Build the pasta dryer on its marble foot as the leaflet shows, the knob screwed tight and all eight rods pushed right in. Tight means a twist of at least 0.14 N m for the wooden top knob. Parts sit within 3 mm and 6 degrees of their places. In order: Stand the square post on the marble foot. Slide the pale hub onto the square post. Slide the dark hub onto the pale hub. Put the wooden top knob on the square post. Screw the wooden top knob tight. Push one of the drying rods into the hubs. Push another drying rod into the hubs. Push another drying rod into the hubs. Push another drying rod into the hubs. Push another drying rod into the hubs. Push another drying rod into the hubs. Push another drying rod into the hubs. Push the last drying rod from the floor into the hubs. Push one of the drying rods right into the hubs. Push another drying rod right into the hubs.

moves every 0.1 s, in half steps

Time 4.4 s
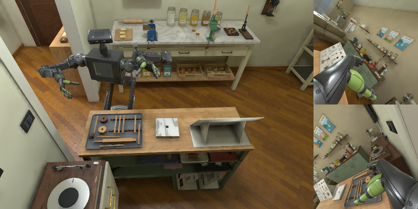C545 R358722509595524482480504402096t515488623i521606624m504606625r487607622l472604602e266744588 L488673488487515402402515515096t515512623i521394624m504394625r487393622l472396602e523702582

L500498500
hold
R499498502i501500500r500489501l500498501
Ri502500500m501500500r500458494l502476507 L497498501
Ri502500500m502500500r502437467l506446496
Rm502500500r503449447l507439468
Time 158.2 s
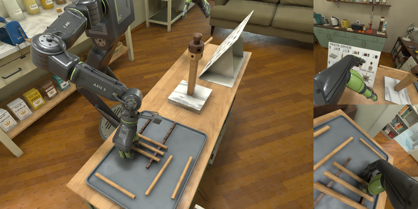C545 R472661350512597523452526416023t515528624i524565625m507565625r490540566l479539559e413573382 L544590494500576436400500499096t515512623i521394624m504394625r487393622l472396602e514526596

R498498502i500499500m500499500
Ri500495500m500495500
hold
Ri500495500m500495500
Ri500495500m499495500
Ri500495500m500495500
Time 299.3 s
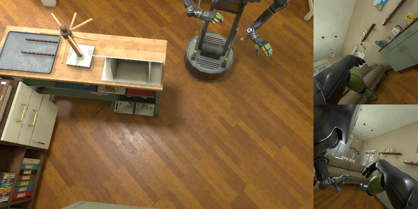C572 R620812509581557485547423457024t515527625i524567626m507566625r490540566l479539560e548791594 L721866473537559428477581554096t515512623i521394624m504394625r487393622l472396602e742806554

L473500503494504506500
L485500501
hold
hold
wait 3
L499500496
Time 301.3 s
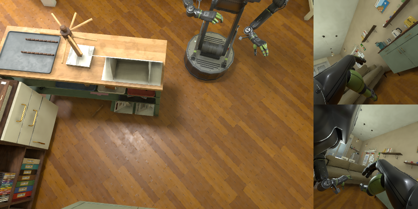C572 R620812509581557485547423457024t515527625i524567626m507566625r490540566l479539560e548791594 L717866473534558426476582552096t515512623i524395624m506394625r490460571l478461563e740807554

L504502506t500490501i500514501m500511500l501500496
L511504523502498501500t500488501i500515501m500512500r500499496
L520508545505494504500t500487501i500513500m500512500l500500499
L529512568507490505500t500488500i500511500m500512500r500500499
L535514580509488505500t500487500i500512500m500512500
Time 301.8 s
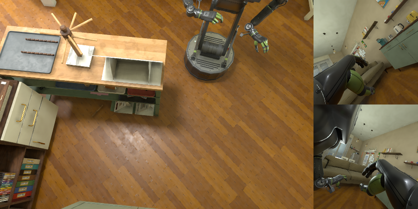C572 R620812509581557485547423457024t515527625i524567626m507566625r490540566l479539560e548791594 L723868486537561430471579554067t515495624i524414626m506411625r490460566l479461559e741804559

L538514586509488505500t500488500i500512500m500512500
L534512578509490505500t500489500i500512500m500512500
L526510558508492503500t500490500i500512500m500512500
L517506536504494501500t500490500i500511500m500512500
L505502515t500491500i500506500m500507500
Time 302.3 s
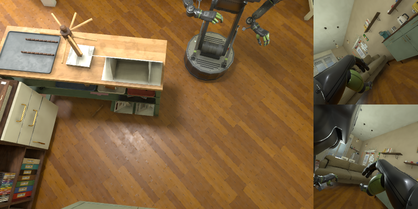C572 R620812509581557485547423457024t515527625i524567626m507566625r490540566l479539560e548791594 L730871502540566437464575556032t515478625i524433626m506430625r490460566l479461559e743798567

L501500503t500492500i500503500m500505500
Lt500496500m500504500
Lt500499500i500501500m500501500
Lt500498500m501501500 B501501499
B503505494
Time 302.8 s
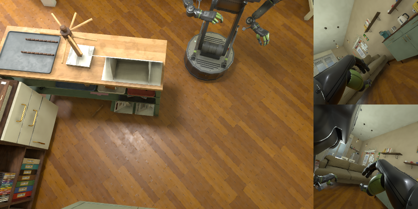C572 R620812509581557484546423457024t515527625i524567626m507566625r490540566l479539560e548791594 L730871502540566437464575556023t515473625i524435626m506434625r490460566l479461559e743798567

Lm500501500 B507510487
B511515480
B514520473
B518526467
B522530461
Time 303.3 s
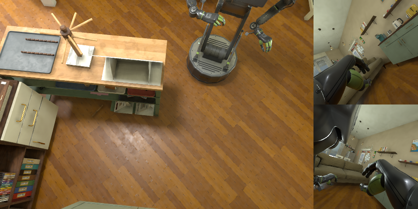C572 R624812502579557477542423452024t515527625i524567626m507566625r490540566l479539560e559791593 L733871484533566433470575559021t515472625i524435626m506435625r490460566l479461559e751798551

B525534455
B528538449
B532542443
B535545439
B537548435
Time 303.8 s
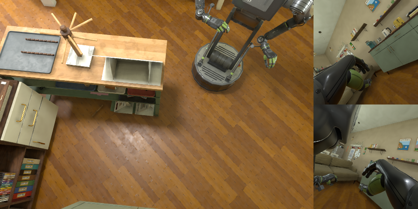C572 R630812486572557460531423444024t515527625i524567626m507566625r490540566l479539560e585791589 L733871445518566428483575564021t515472625i524435626m506435625r490460566l479461559e764798508

B538550432
B541553428
B542554426
B543556424
B544556424
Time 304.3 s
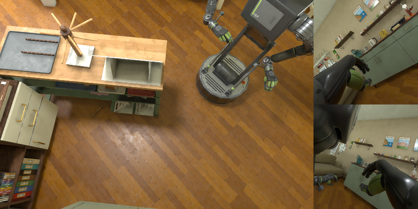C572 R633812463558557442514423438024t515527625i524567626m507566625r490540566l479539560e618791576 L720871395497566425502575566021t515472625i524435626m506435625r490460566l479461559e767798449

B544556424
B544556424
B544556424
B543554426
B541553428
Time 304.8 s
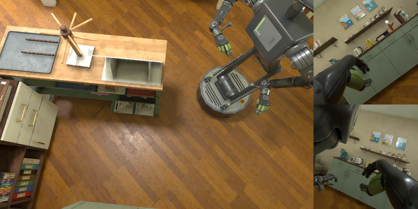C572 R629812440539557428496423436024t515527625i524567626m507566625r490540566l479539560e647791552 L692871350476567429521575563021t515472625i524435626m506435625r490460566l479461559e753798387

B539550431
B537548434
B535546438
B532543443
B529538449
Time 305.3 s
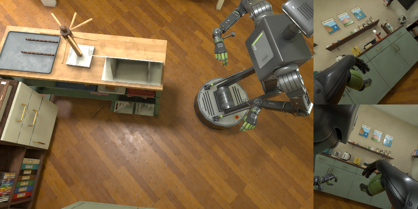C572 R621812422520558421481423439024t515527625i524567626m507566625r490540566l479539560e665791526 L661871320460567437535575556021t515472625i524435626m506435625r490460566l479461559e728798340

B526534454
B522530459
B518526465
B515521472
B511516479
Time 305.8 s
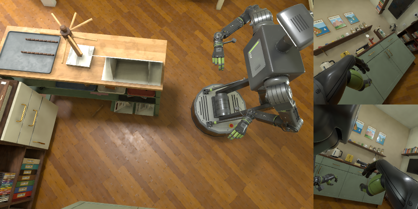C572 R614812413509557419473423442024t515527625i524567626m507566625r490540566l479539560e673791509 L640871307451567443543575551021t515472625i524435626m506435625r490460566l479461559e707798316

B507511486
B504506493
B502504496
B502508492
B505516484
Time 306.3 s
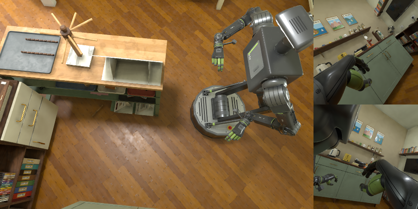C572 R613813412506557418471423444024t515527625i524567626m507566625r490540566l479539560e675791504 L635870304449566445544575549021t515472625i524435626m506435625r490460566l479461559e702798310

B508524476
B511532468
B514539461
B516545455
B518551449
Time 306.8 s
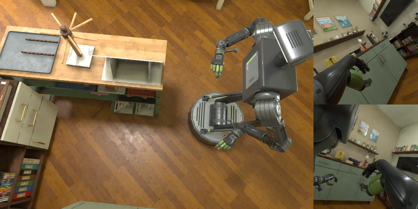C572 R608812398495557418463423448024t515527625i524567626m507566625r490540566l479539560e682791483 L615871288442566453551575542021t515472625i524435626m506435625r490460566l479461559e684798287

B520555444
B522559440
B523561437
B524563435
B524564434
